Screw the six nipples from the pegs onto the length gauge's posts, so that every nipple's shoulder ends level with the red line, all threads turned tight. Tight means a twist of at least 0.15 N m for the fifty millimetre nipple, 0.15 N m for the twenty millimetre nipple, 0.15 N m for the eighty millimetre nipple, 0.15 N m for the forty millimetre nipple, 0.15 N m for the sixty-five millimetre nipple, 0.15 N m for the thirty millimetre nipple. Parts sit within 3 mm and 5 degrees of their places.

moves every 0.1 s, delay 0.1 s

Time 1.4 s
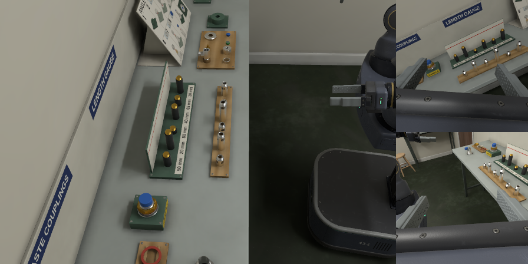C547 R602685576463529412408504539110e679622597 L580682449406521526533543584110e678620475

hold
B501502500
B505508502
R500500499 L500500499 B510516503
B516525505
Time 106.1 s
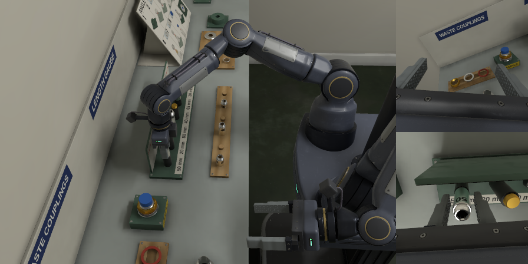C547 R461744452500600500485500599037e519673503 L519682354403521514522543588110e613620393

R500499500499482500500
hold
R501499500
hold
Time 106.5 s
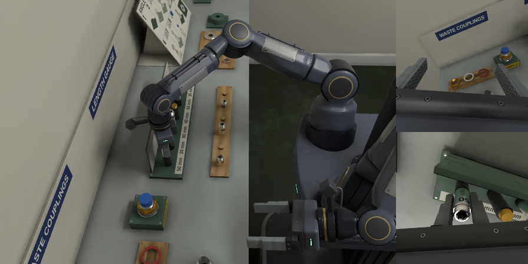C547 R461744452500600500470500595024e519673504 L519682354403521514522543588110e613620393

hold
R501499500500500501492
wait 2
R501499500500523500500e500500499
R501499500500546500500
R501499500500559500500
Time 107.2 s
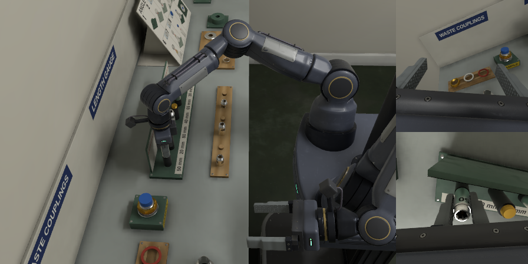C547 R461744452500600500499500600024e519673504 L519683354403521514522543588110e613620393

R501499500501559500500
R501499500501559500500e501494495
R501499500500559500500
R501499500500559500500
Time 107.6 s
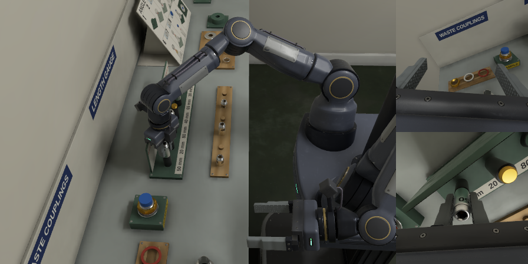C547 R461744452500600500574500567024e520669502 L519682354403521514522543588110e613620393

R501499500501559500500
R501499500500559500500
R501499500500558500500e502494494
R501499500500558500500
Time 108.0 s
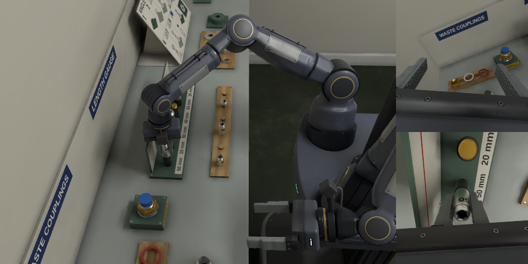C547 R461744452500600500600500490024e521666499 L519683354403521514522543588110e613620393

R501499500500559500500
R501499500500558500500
R501499500500558500500e502494493
R501499500500559500500
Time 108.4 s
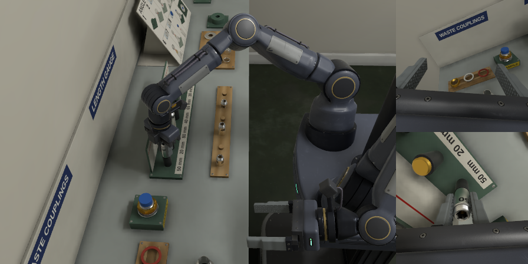C547 R461744452500600500559500419024e522662496 L519682354403521514522543588110e613620393

R501499500500559500500
R501499500500559500500
R501499500500559500500
R501499500500558500500e502494492
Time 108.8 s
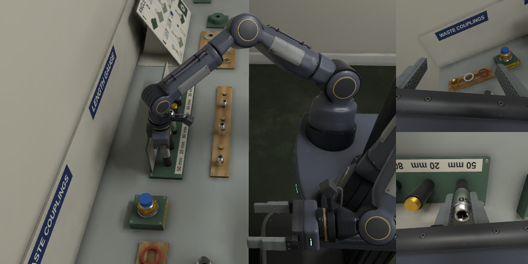C547 R461744452500600500480500402024e524659492 L519682354403521514522543588110e613620393

R501499500500559500500
R501499500500559500500
R501499500500558500500
R501499500500558500500
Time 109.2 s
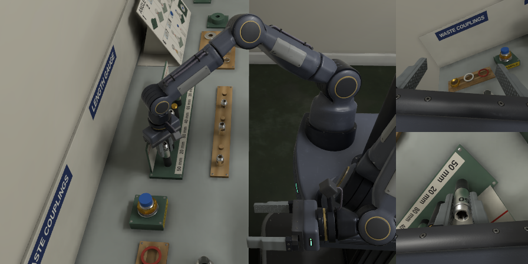C547 R461744452500600500414500449024e525656488 L519682354403521514522543588110e613620393

R501499500500559500500
R501499500500558500500e503496490
R501499500500556500513
R501499500500537500500
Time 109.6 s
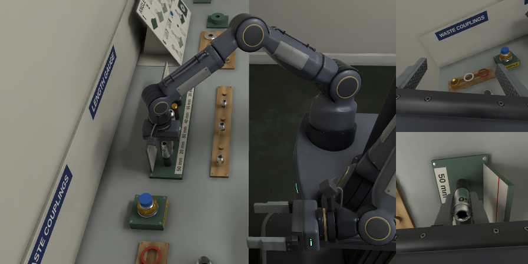C547 R461744452500600500404500528024e526654483 L519683354403521514522543588110e613620393

R501499500500514500500
R501499500500482500500
R501499501500457500500
R501500501500444500500
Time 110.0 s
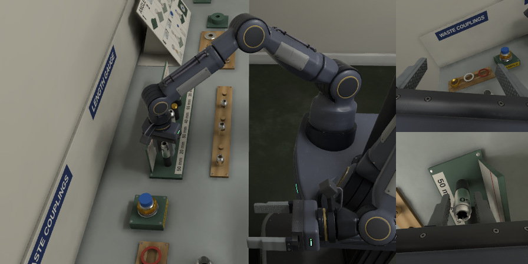C547 R461744452500600500401500514037e526654483 L519682354403521514522543588110e613620393

R501500500500440500500
R501500500500440500500e495509515
R501499501500442500500
R501499501500441500500
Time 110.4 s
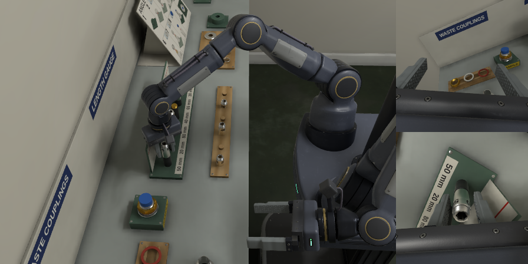C547 R461744452500600500424500435037e524657489 L519683354403521514522543588110e613620393

R501499500500442500500
R501499500500442500500
R501499500500442500500
R501500500500442500500
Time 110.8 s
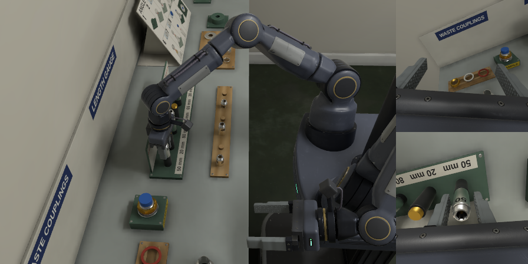C547 R461744452500600500496500400037e523660493 L519682354403521514522543588110e613620393

R501500500500441500500e495511511
R501499501500441500500
R501499501500441500500
R501499500500442500500
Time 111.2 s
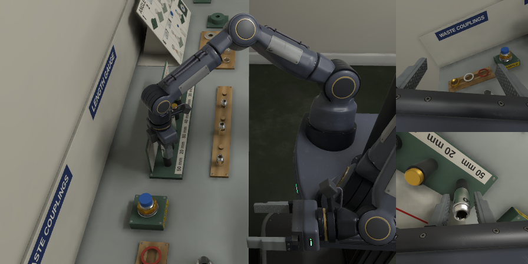C547 R461744452500600500573500431037e522663497 L519682354403521514522543588110e613620393

R501500500500443500500
R501500500500441500500
R501499500500442500500e496511507
R501499500500441500500
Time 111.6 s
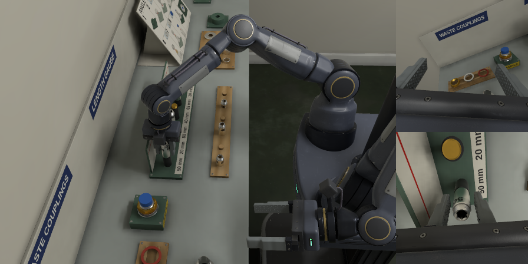C547 R461744452500600500599500517037e521667500 L519683354403521514522543588110e613620393

R501499501500441500500
R501499500500441500500
R501499500500441500500e497511506
R501500500500441501500
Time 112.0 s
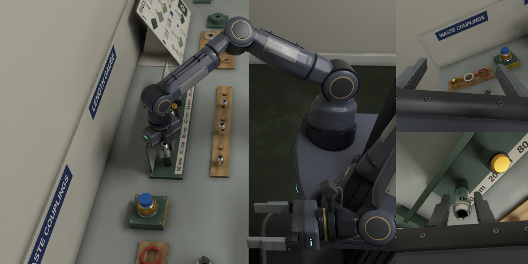C547 R461744452500600500553500585037e520670502 L519683354403521514522543588110e613620393

R501500501500441500500
R501499500500441500500
R501499500500446500480
R501499500500463500500
